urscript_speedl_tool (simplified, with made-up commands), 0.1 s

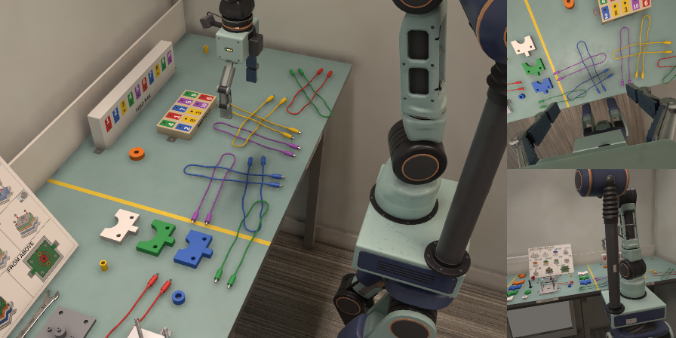R -35 736 1034, 0 100 0, 36 0 93, 138. Base. Camera 1928, 0 68 74, 100 0 0

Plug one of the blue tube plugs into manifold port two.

speedl(in_tool([-0.036, 0.019, 0.066, -0.02, -0.07, 0.00]), a=5)
rq_move(74)
set_base([0.003, 0.003, 0.01])
